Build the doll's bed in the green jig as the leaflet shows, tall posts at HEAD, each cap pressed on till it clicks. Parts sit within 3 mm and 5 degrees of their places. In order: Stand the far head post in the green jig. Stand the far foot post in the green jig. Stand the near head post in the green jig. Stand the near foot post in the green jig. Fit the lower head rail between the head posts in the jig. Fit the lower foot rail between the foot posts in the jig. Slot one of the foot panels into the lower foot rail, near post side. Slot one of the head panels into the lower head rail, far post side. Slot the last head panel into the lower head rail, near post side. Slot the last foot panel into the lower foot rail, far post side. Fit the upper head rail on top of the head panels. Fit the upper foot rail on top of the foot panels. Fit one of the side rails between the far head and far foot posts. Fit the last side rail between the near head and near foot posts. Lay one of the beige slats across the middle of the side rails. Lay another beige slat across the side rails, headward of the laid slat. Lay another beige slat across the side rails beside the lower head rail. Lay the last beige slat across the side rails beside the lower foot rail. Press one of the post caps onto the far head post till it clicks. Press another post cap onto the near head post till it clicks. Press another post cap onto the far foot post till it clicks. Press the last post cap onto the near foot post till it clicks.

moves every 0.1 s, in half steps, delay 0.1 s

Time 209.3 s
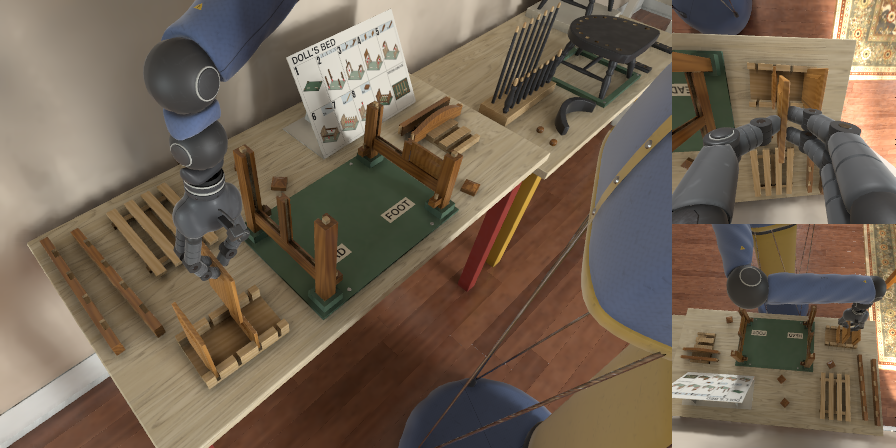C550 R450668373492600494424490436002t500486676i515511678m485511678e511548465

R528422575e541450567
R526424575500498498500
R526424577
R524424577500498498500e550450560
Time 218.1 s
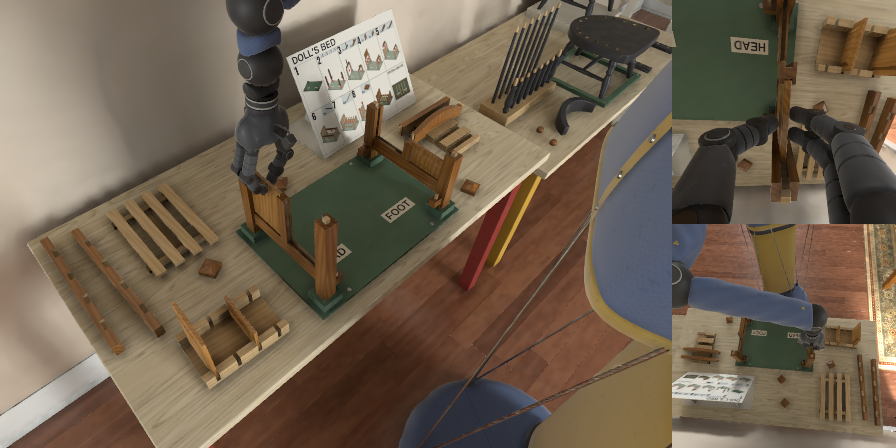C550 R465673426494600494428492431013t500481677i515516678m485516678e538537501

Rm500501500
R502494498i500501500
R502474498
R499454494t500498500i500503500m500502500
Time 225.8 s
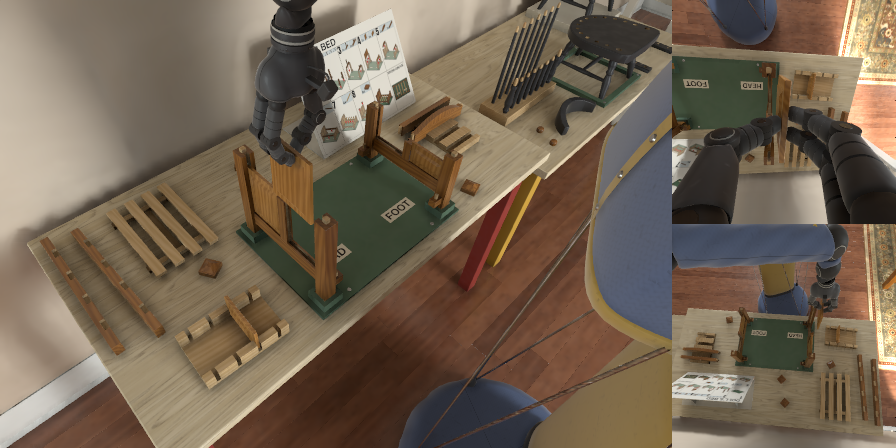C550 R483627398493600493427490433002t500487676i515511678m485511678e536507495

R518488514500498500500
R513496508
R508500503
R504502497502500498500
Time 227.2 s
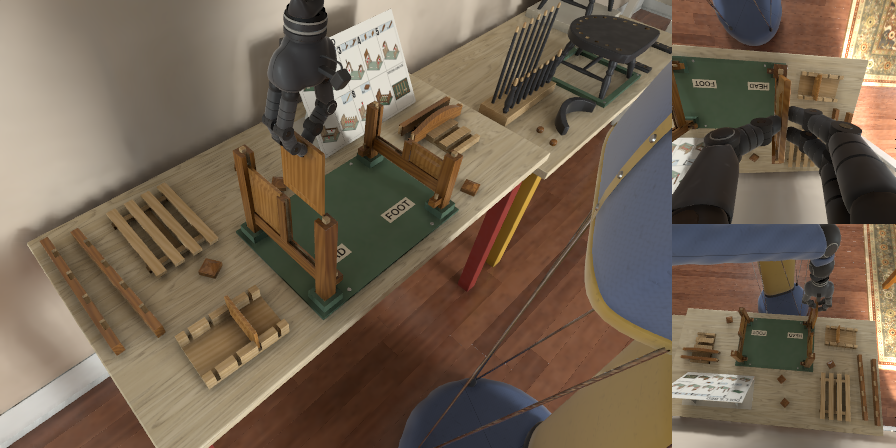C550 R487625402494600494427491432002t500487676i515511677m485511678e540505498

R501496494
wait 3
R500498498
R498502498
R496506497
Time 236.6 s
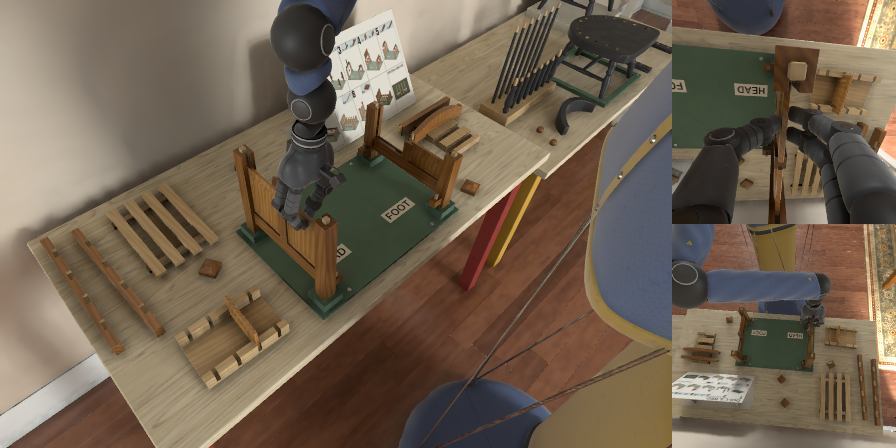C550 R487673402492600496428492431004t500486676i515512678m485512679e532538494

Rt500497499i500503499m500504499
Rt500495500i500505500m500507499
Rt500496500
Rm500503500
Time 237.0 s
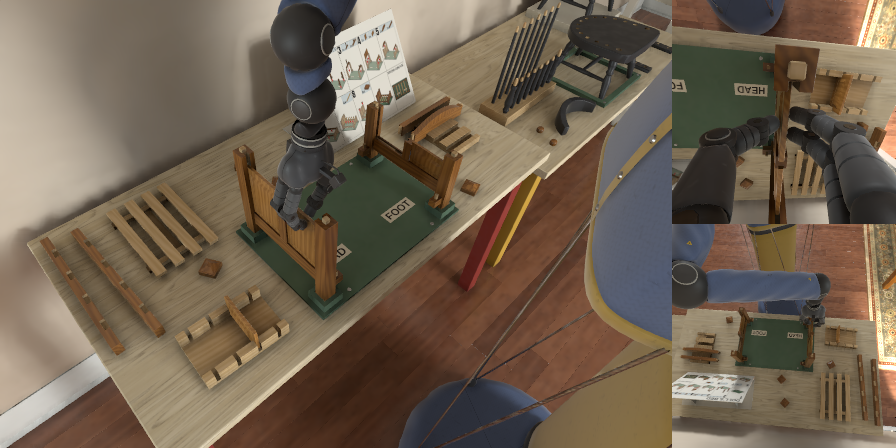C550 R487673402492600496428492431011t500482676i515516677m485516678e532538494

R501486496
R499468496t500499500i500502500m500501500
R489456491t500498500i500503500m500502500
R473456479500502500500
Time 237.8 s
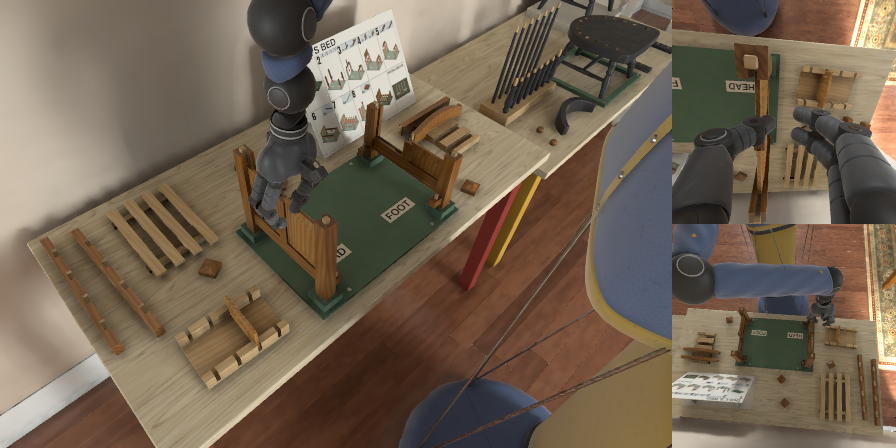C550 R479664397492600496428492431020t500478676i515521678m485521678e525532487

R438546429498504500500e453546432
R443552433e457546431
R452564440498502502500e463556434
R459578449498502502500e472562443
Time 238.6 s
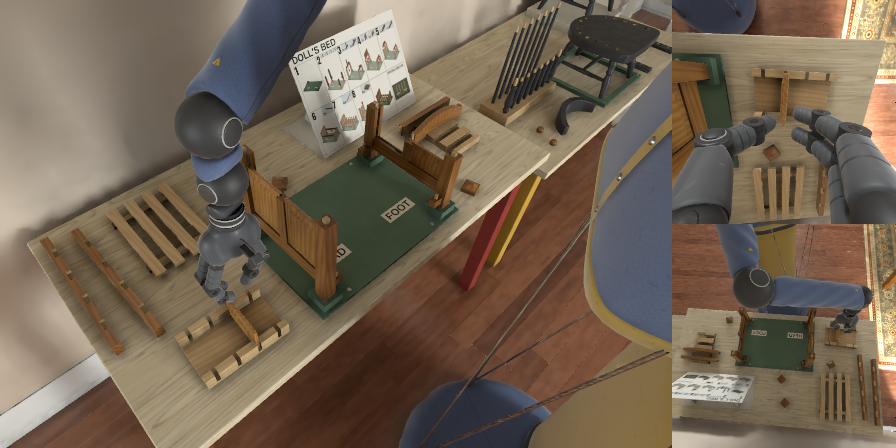C550 R455692371494600495424492435021t500478676i515521678m485521678e509555459

R499558494e500540482
R502540498e501526490
R504524499e501518496
R502512498e501516496
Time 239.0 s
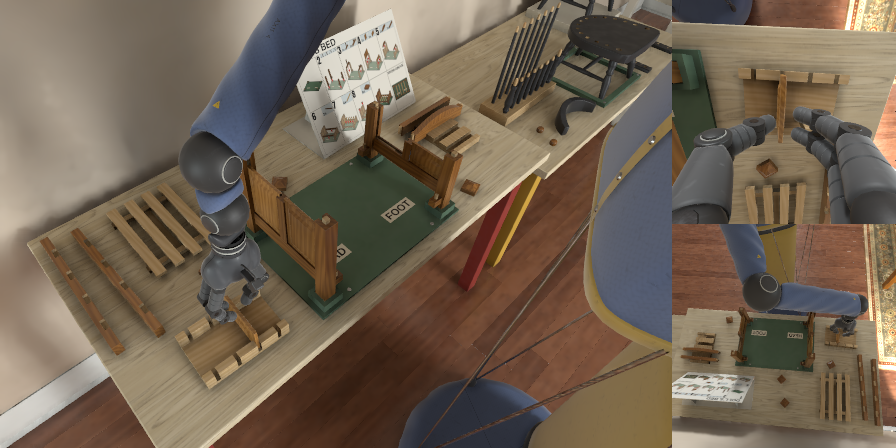C550 R454705370494600495424492435021t500478676i515521678m485521678e509563454

hold
R502500498
hold
hold
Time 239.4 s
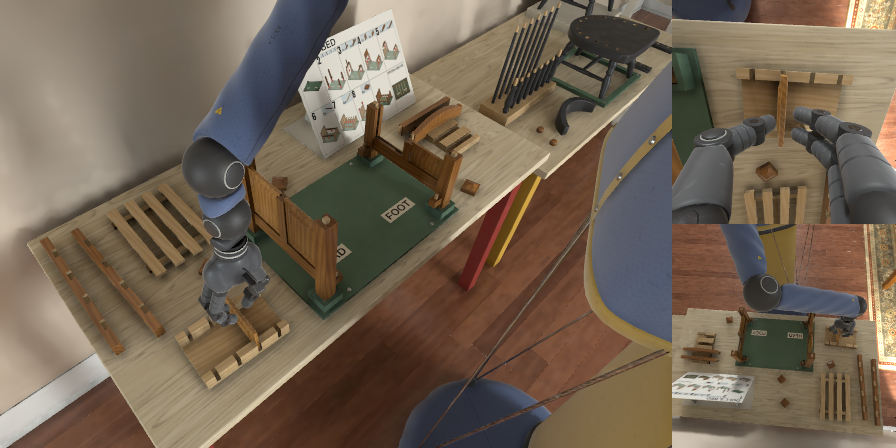C550 R454707370493600495424491435021t500478676i515521678m485521678e509565454

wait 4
R500498500
hold
R502498498
hold
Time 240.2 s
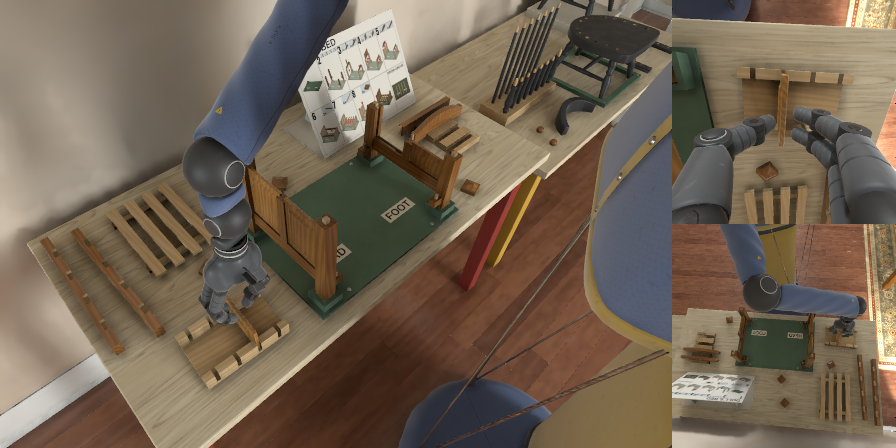C550 R454707370493600495424491435021t500478676i515521678m485521678e509565454

hold
R501508496500500498500
R503526494
R503534492
R501530494
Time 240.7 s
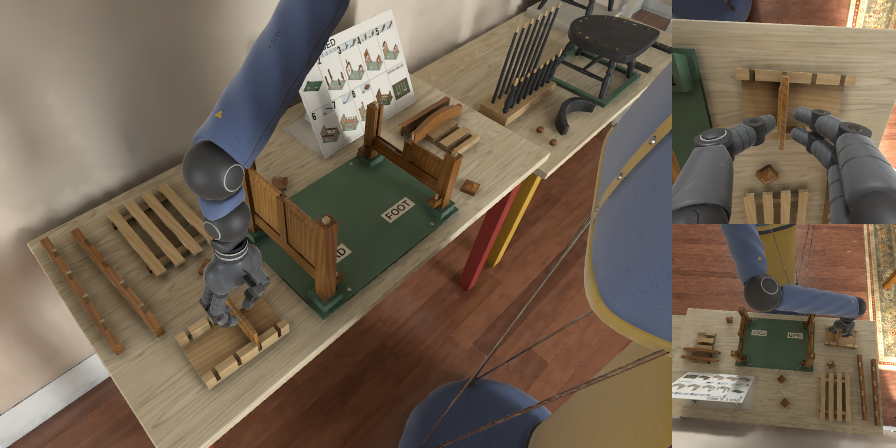C550 R455710370494600494424492435021t500478676i515521678m485521678e509567453

R501516496
R502506498
hold
Rm500499500
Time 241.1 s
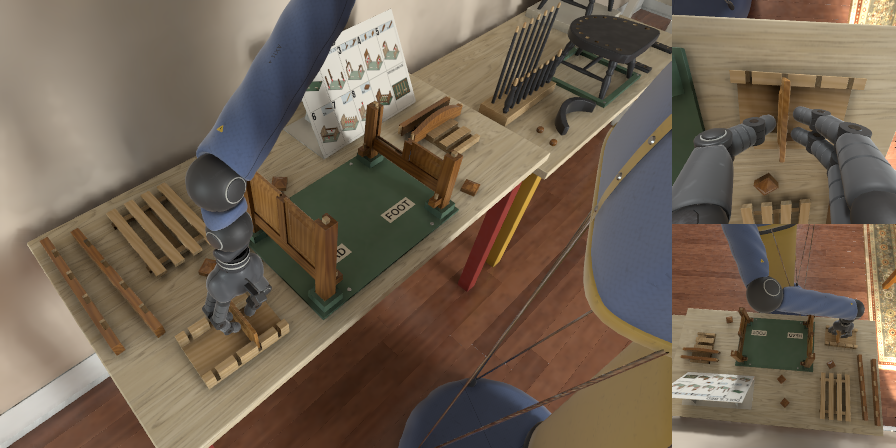C550 R455715369494600494424492435021t500478676i515521678m485521678e510570452

Rt500504500i500496500m500495500
hold
Rt500504500i500496500m500495500
Rt500504500i500496500m500495500
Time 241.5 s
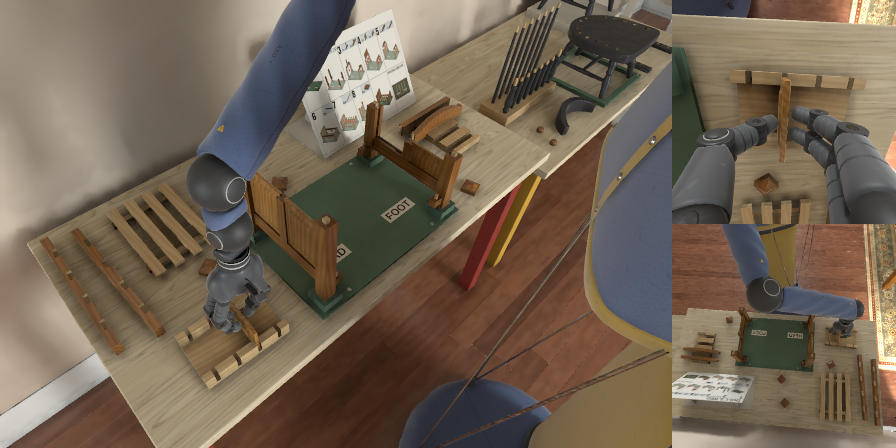C550 R455715369494600494424492435014t500481676i515518678m485517678e510570452

Rt500504500i500496500m500495500
Rt500504500i500496500m500495500
Rt500504500i500496500m500498500
Rt500499500i500496500m500500499
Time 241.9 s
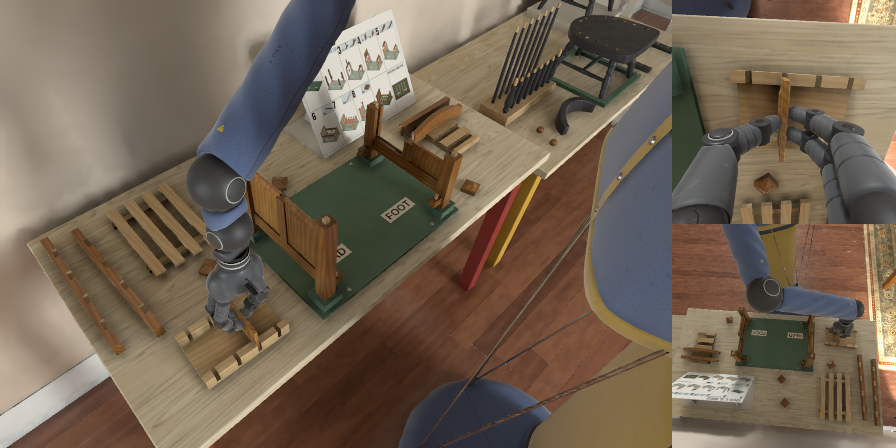C550 R455715369494600494424492435006t500485677i515514678m485513679e510570452

Rt500501500i500499500m500498499
Rt500510496i500494498m500491497
Rt500519491i500488494m500485494
Rt500523488i500484492m500481492
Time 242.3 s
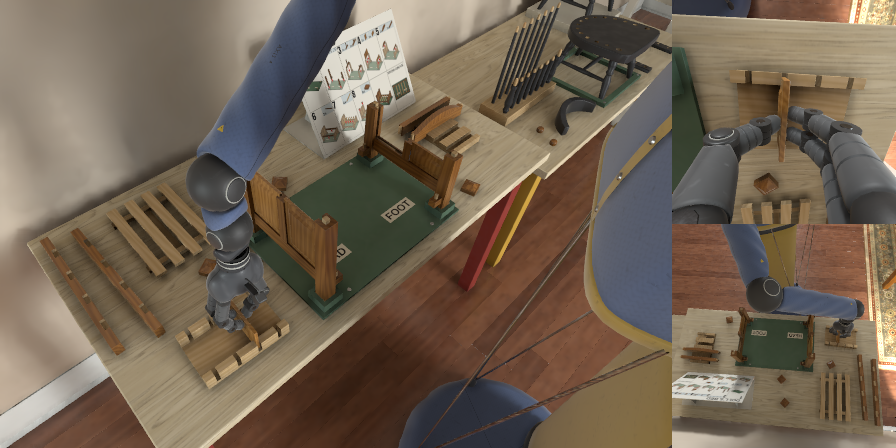C550 R455715369494600494424492435003t500486677i515512678m485512678e510570452

R502488498t500522489m500482492
R502472498i500484493m500482492e494480501
R500462498
R501458496
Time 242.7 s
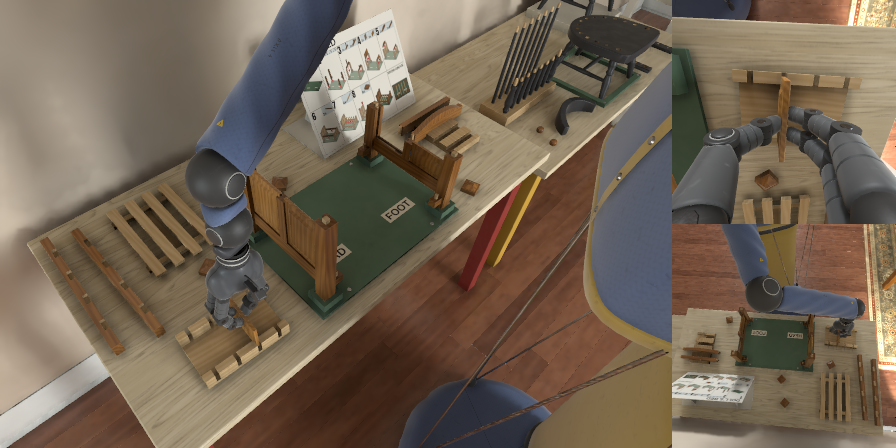C550 R455711369494600494424492435002t500487676i515511677m485511678e509568453

R501452496
R502448498
R502432502e495458509
R503410504e496438517
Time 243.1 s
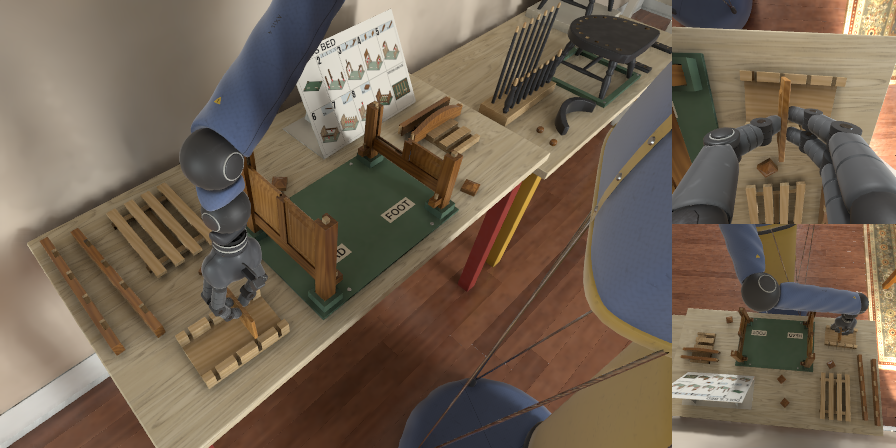C550 R455701369494600494424491435002t500487676i515511677m485511678e509562455

R507396507
R511394511
R515394520e510436533
R520398528e515432536
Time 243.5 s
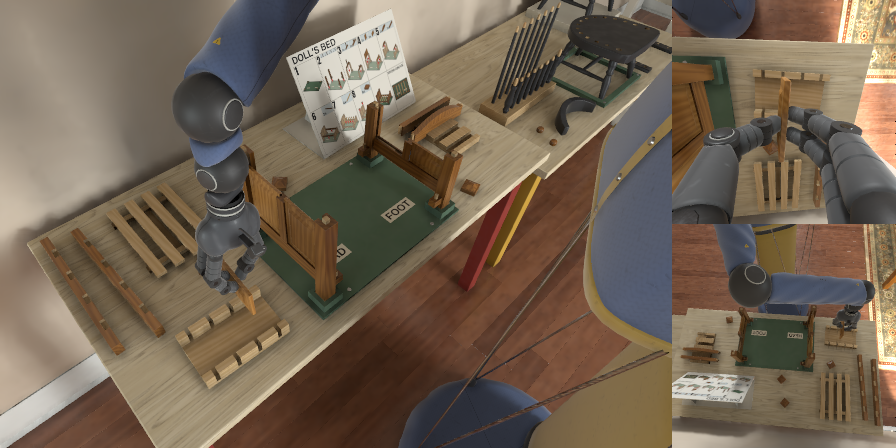C550 R457679372493600494424491435002t500487676i515511677m485511678e510548462

R525402537e522434547
R533412548e534442558
R540424561e543452565
R546434571e552456574
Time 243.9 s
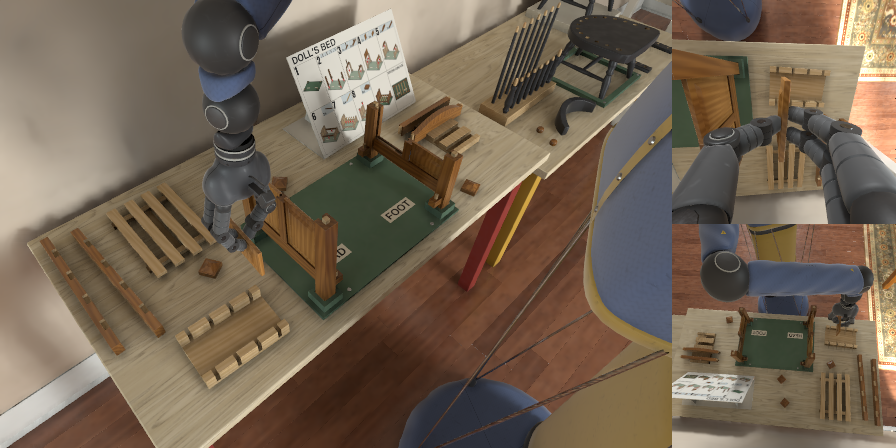C550 R462659382493600494424491435002t500487676i515511677m485511678e515533473

R553452578e559464577
R555468583e565476578
R556482585e569486578
R556492587500498498500e572492575
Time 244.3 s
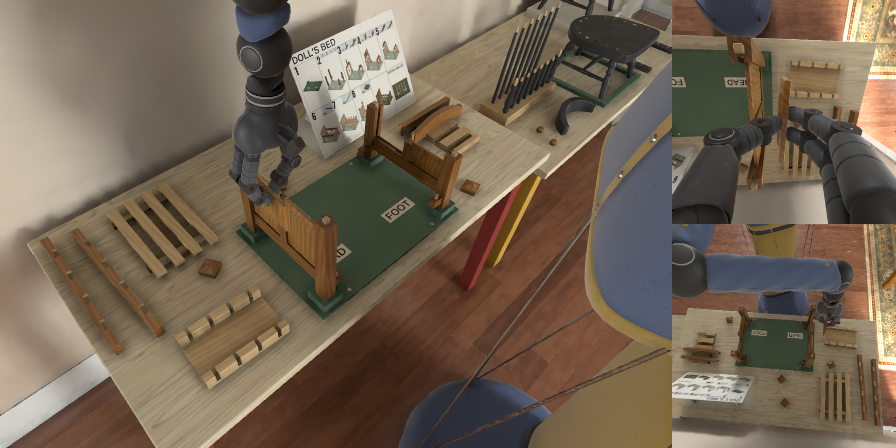C550 R473650400493600494424491435002t500487676i515511677m485511678e528525489

R556498587e576496573
R558500587e580500570
R560500587e584500568
R560502587e590502567
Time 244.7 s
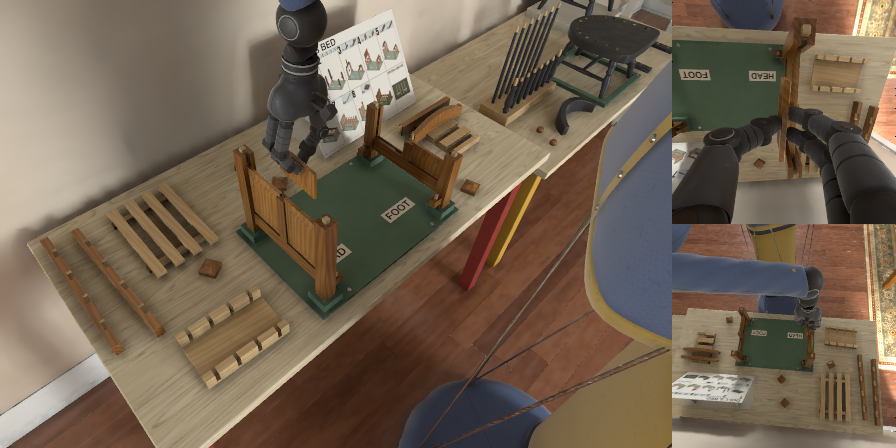C550 R485650420494600494425491435002t500487676i515511677m485511678e545523506

R560504585e591504563
R562504585502498498500e592504558
R562504585e594504554
R561508583e597506550
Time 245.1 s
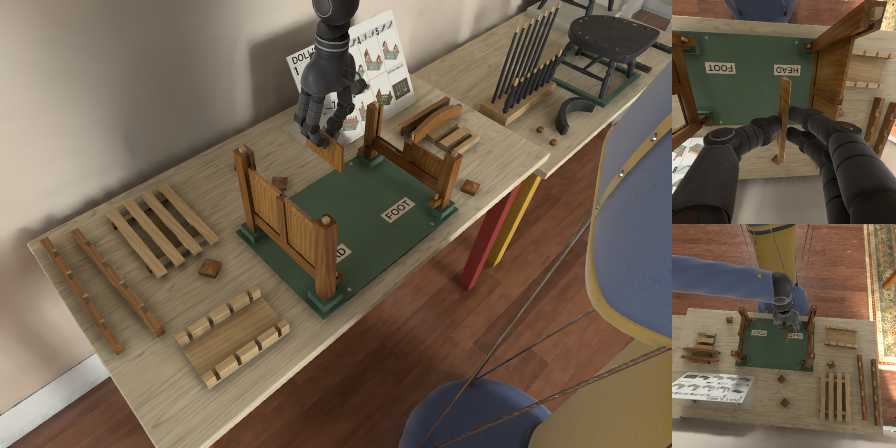C550 R498651440494600494425492434002t500487676i515511677m485511678e564523520

R561506583e601506547
R565508582500498500500e606510542
R563506580e608508538
R567510580e607512532
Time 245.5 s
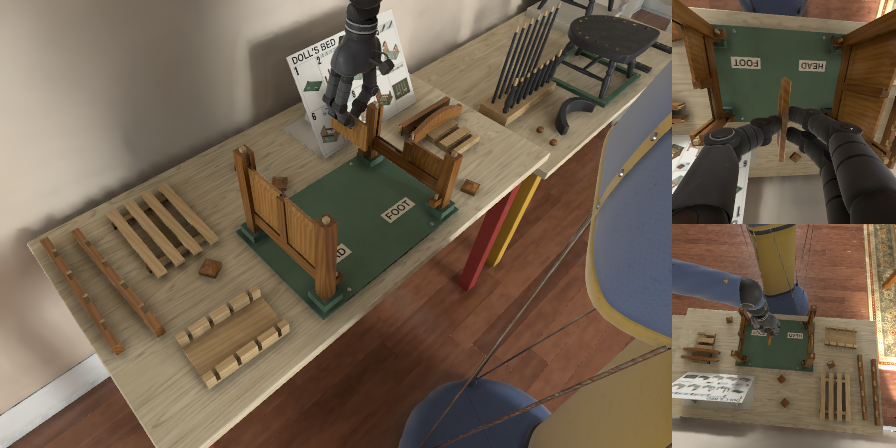C550 R512653459494600494426491433002t500487676i515511677m485511678e586524531

R567510580e609510528
R567512580502498500500e610512524
R567514578e605516518
R562512574e601516513
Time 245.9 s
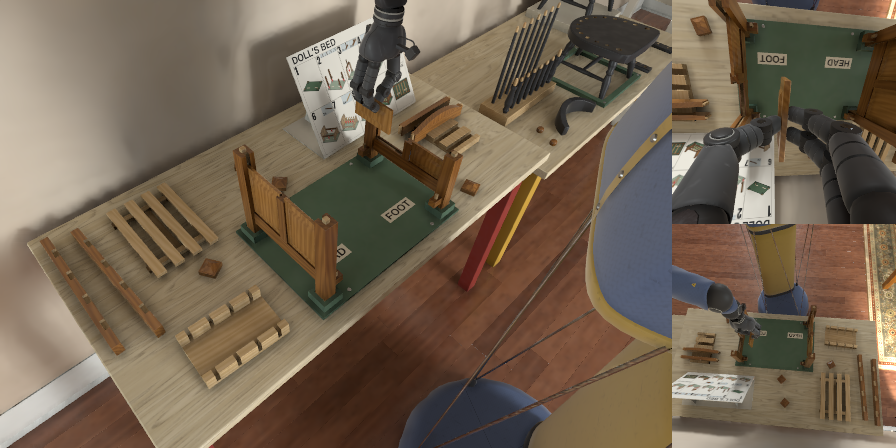C550 R526656477494600494427491433002t500487676i515511677m485511678e610526537

R557514565e588512509
R549516554
R535516540500498500500
R526518529
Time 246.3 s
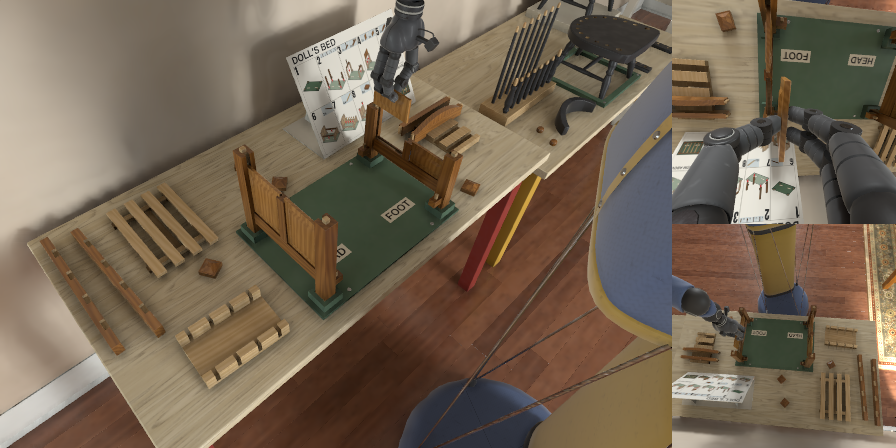C550 R537660491494600494427491432002t500487676i515511677m485511678e629529539

R516516518
R509512509
R504508501502500500500
R502504500
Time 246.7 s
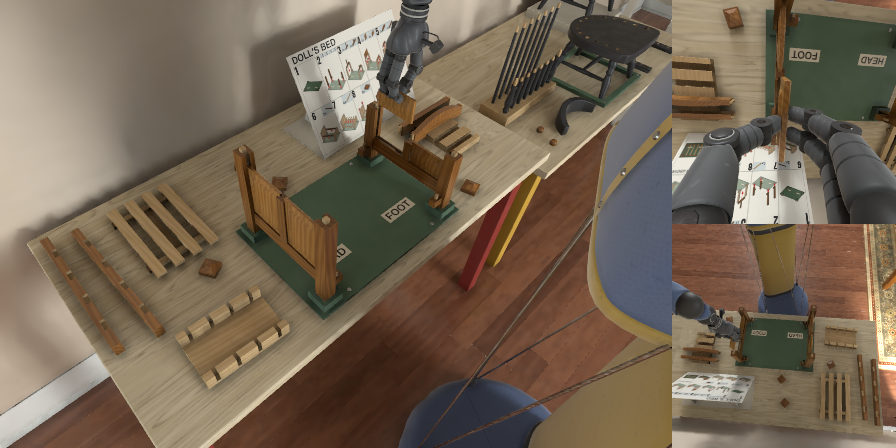C550 R540664495494600493427491432002t500487676i515511677m485511678e635531540

R502500498
hold
hold
hold
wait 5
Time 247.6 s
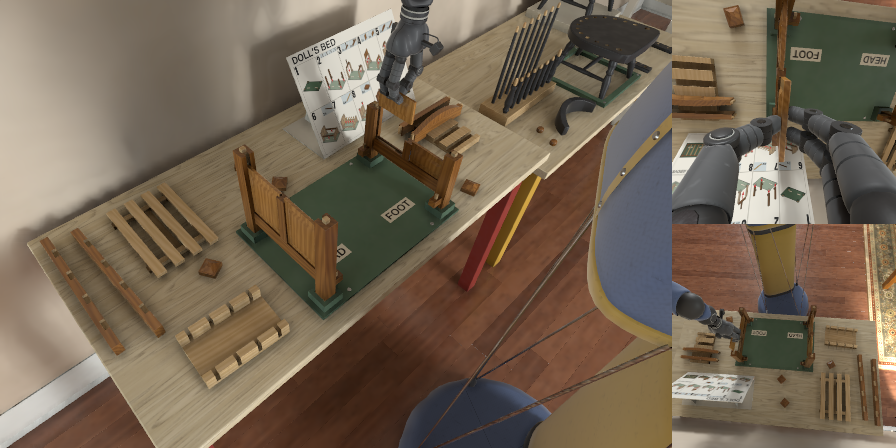C550 R541665495494600494427491432002t500487676i515511677m485511678e635532540

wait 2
R499498496499500504500
R499500496499498506500
R502500498499498506500
R502500498499498506500
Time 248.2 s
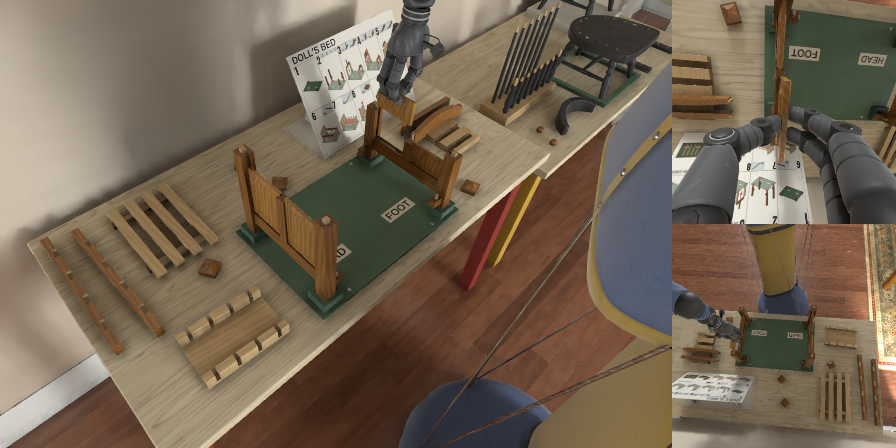C550 R540665495491599493428489431002t500487676i515511677m485511678e637532540

hold
R499498496500500502500
hold
hold
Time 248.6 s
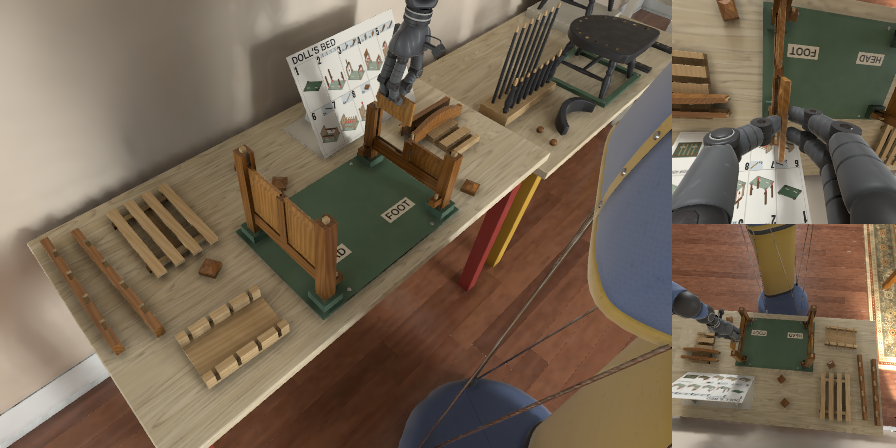C550 R540666495489599493429487431002t500487676i515511677m485511678e639533540

hold
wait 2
R502498498
R504502497
R504506497
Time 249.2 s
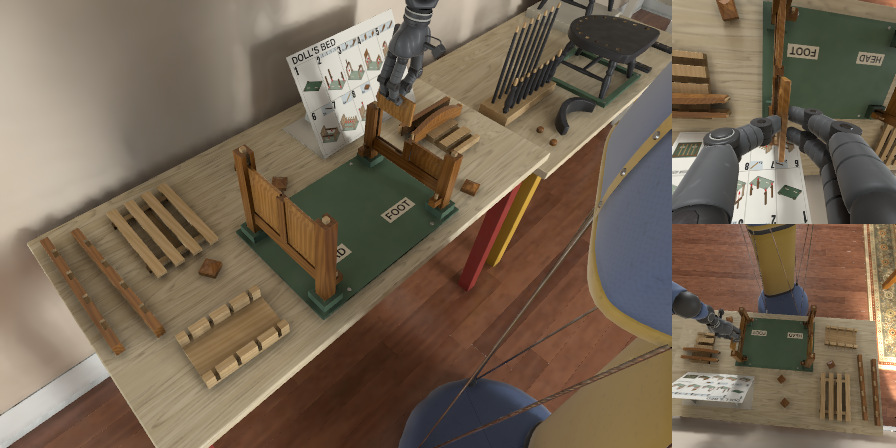C550 R540666495489599493429487431002t500487676i515511677m485511678e639533540

R502508498
R500508498
R502496498
R502490498i500483492m500483493
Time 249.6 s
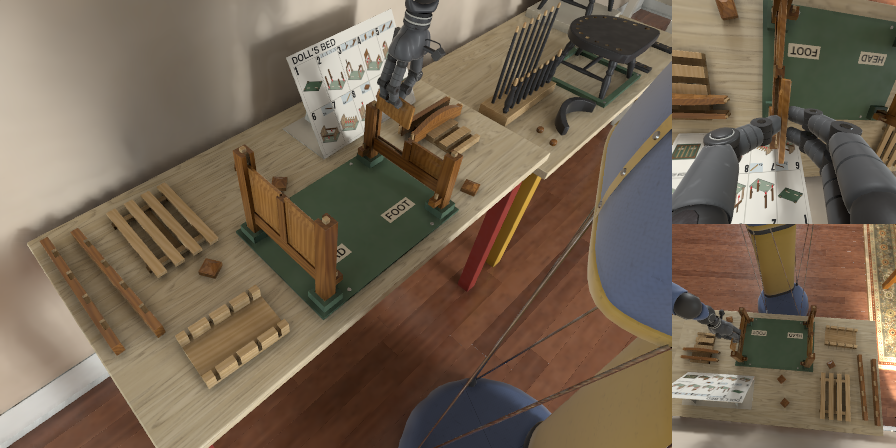C550 R540668495489599493429487431002t500487676i515512678m485511678e639534540

hold
hold
hold
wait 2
R501490496
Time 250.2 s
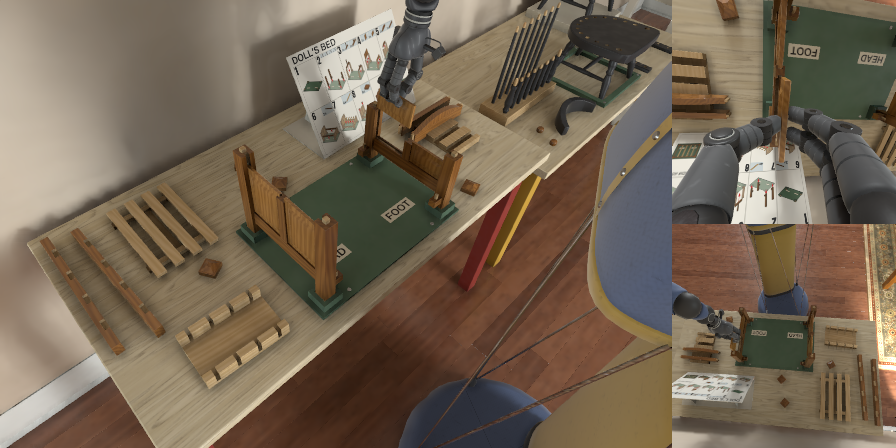C550 R540667496489599493429487431002t500487676i515511677m485511678e640534540

R501486496
hold
R499494496
hold
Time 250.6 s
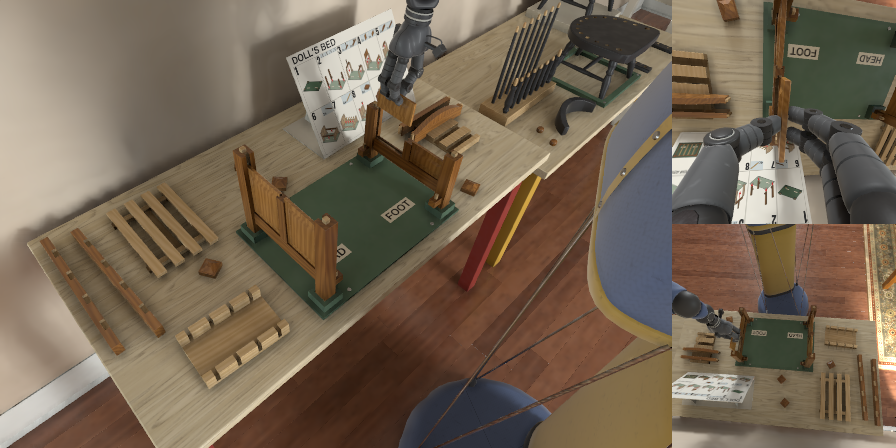C550 R541666495489599493429487431002t500487676i515511677m485511678e640533540

hold
R502496498
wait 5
R499500496
hold
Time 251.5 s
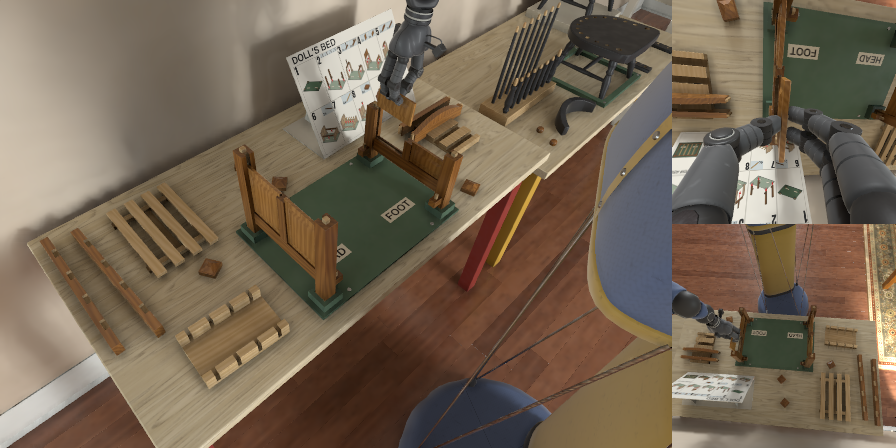C550 R541666496489599493429487431002t500487676i515511677m485511678e640533540

hold
R502496498
hold
hold
R499496496502500498500
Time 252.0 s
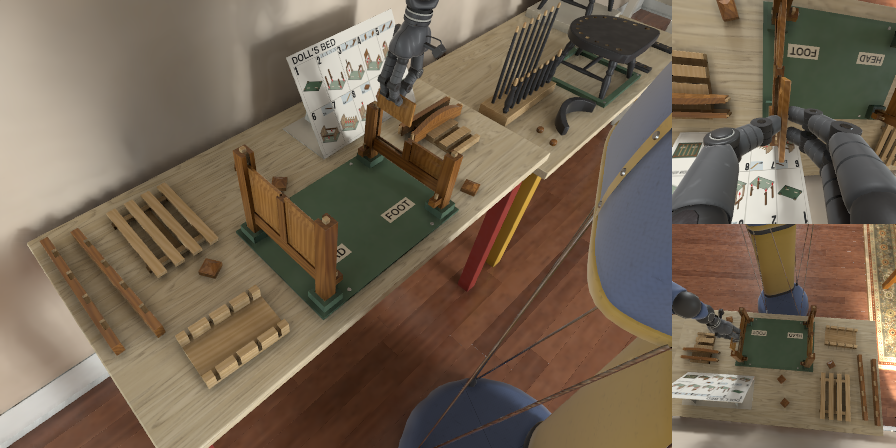C550 R540666495489599493429487431002t500487676i515511677m485511678e640533540

R500496498
R500496498502500498500
hold
hold
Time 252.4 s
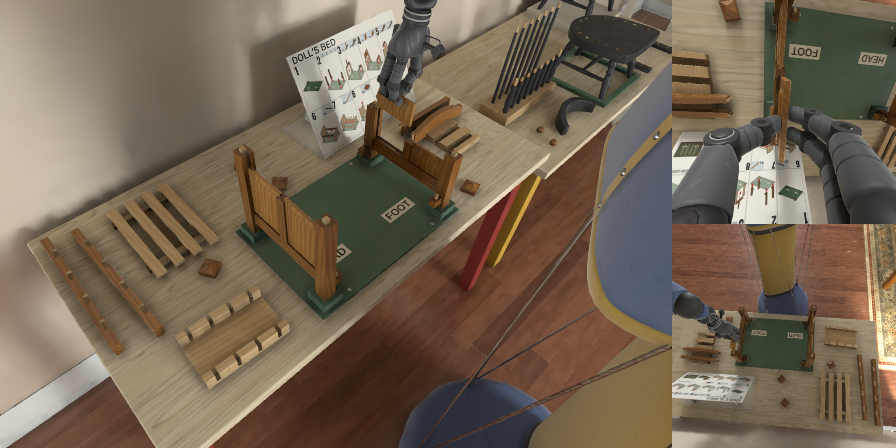C550 R540666496490599494429489431002t500487676i515511677m485511678e638533540

hold
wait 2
R499496496
hold
hold
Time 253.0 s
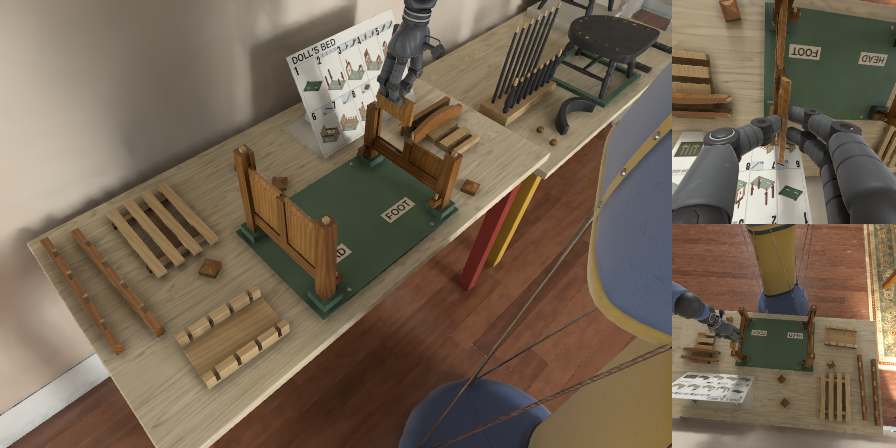C550 R540666495491599494429489431002t500487676i515511677m485511678e638533540

hold
R502498498
R504504497
R504506497
R502508498
R500508498
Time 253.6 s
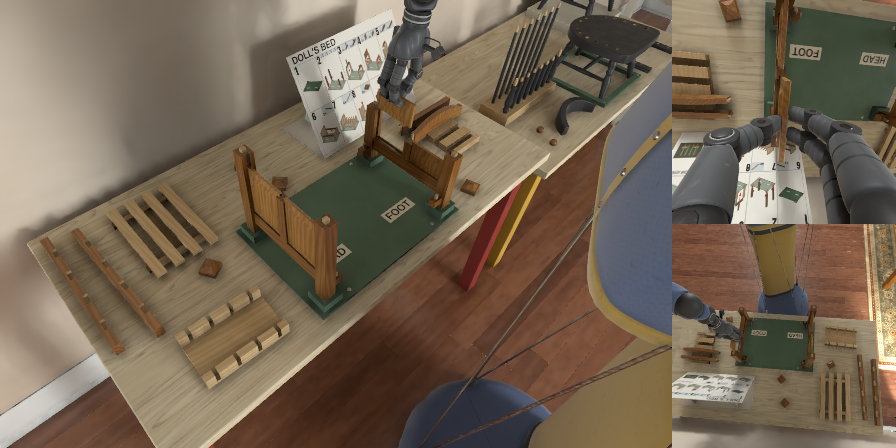C550 R541667496491599494429489431002t500487676i515511677m485511678e638534540

R501508496
R501506496
R501506496
R500506498
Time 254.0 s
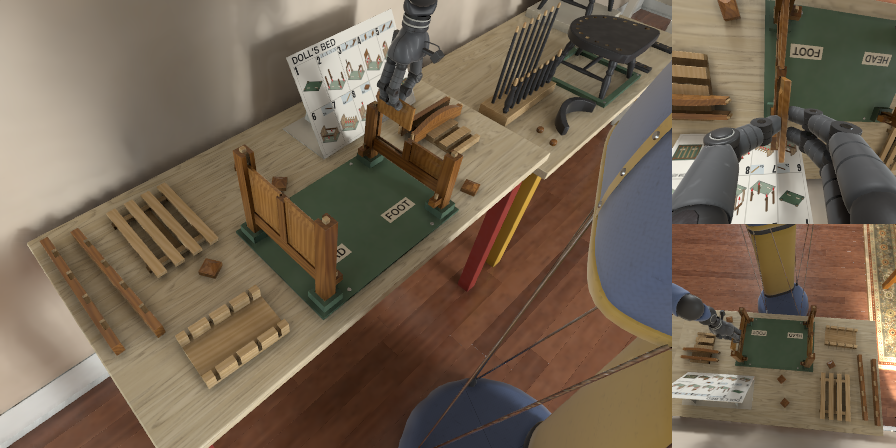C550 R541670496491599494429489431002t500487676i515511677m485511678e637534540

R500508498
R500508498
R502508498
R502506498
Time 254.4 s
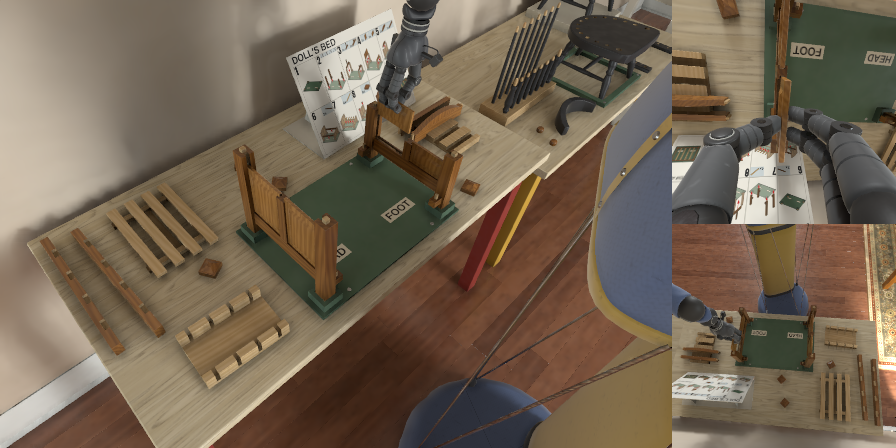C550 R540672496491599494429489431002t500487676i515511677m485511678e636535540

R499506496
R499508496
R500508498
R500506498
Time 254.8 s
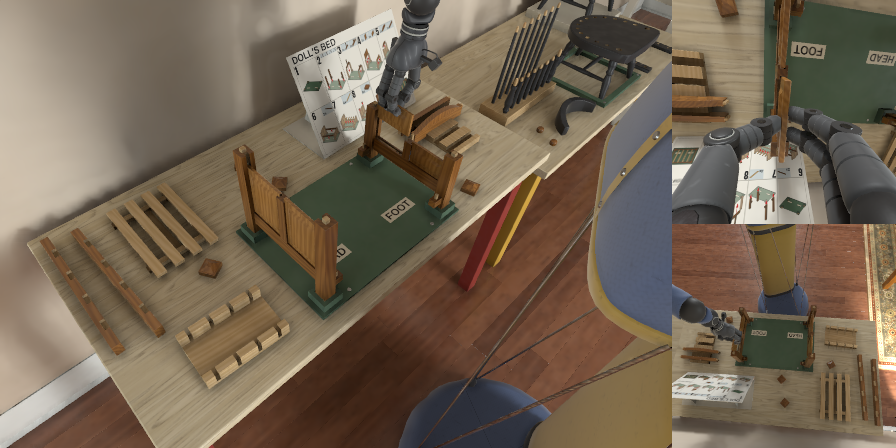C550 R540674496491599494429489431002t500487676i515511677m485511678e635536540

R500506498
R502508498
R502508498e494498499
R501508496e496500501
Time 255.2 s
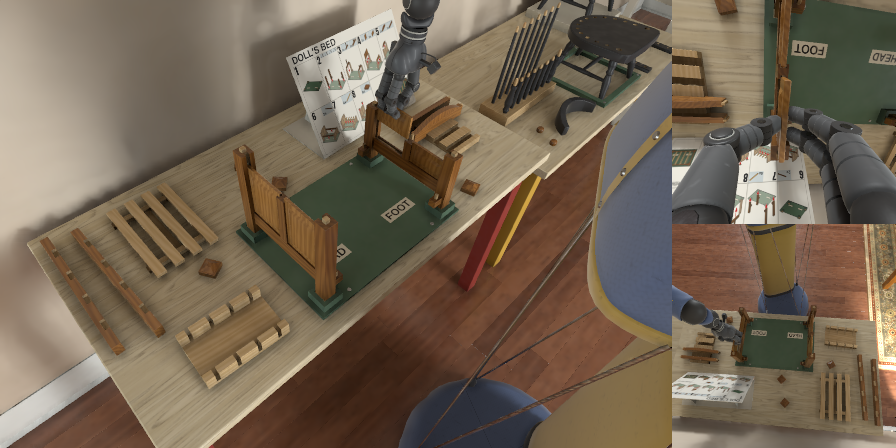C550 R540677496491599494429489431002t500487676i515511677m485511678e635537540

R499506496
R502504498
R502500498
hold
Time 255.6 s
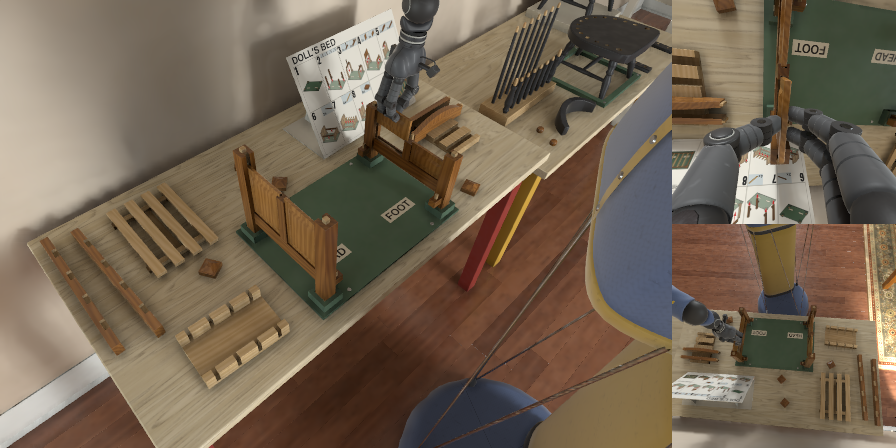C550 R540679496491599494429489431002t500487676i515511677m485511678e634537540

hold
hold
R502520498
R502542498
R499548496e488534498
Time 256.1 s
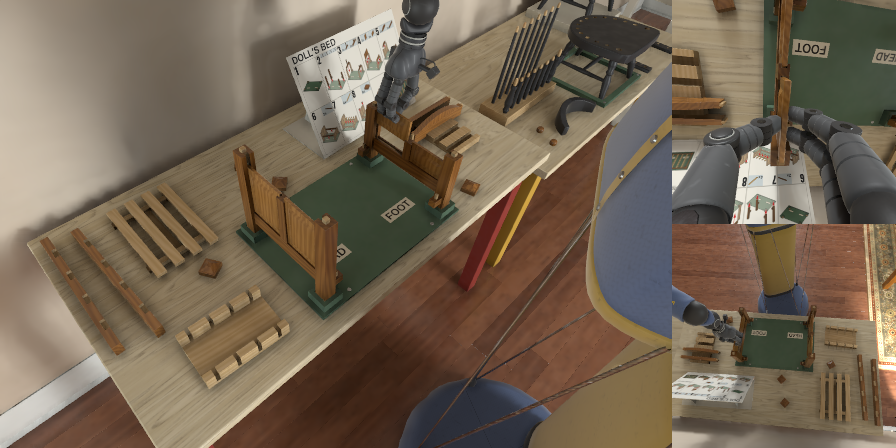C550 R540681496491599494429489431002t500487676i515511677m485511678e633538540

R500544498e498538498
R501534496e498528498
R501520496e500520498
R501510496e498510498
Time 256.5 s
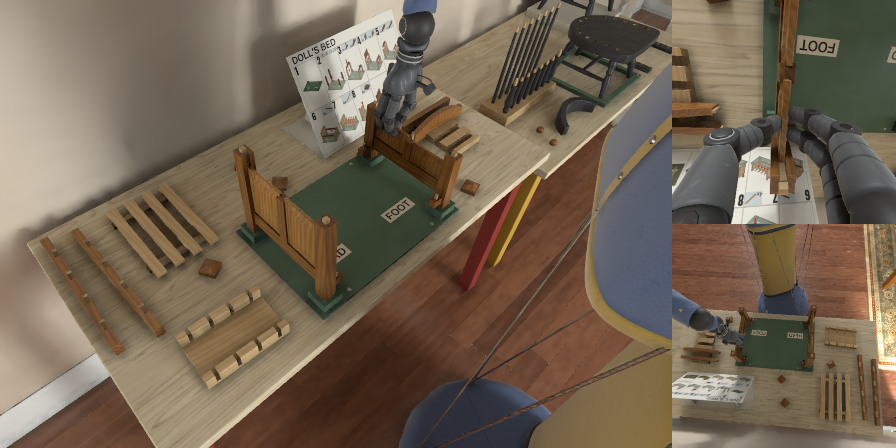C550 R540691496491599494429489431002t500487676i515511677m485511678e630545539

R502508498
R502504498t500520490i500482491
hold
hold
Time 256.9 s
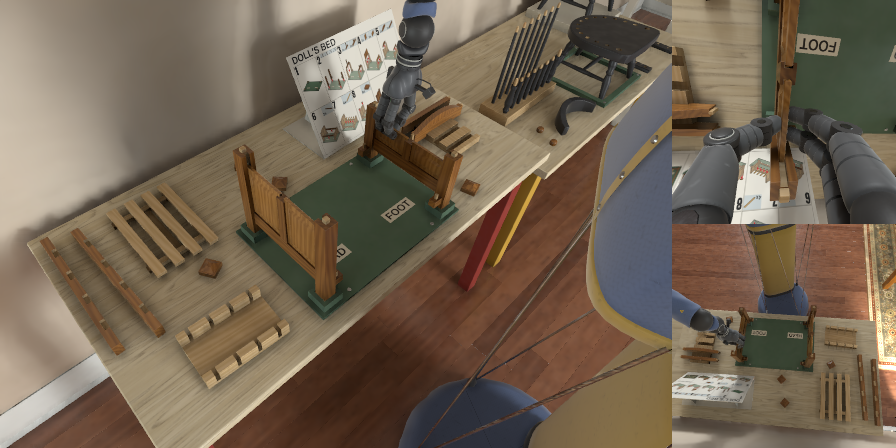C550 R540693496491599494429489431002t500487676i515511677m485511678e630546539

R500498498
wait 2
R502498498
R502496498
hold
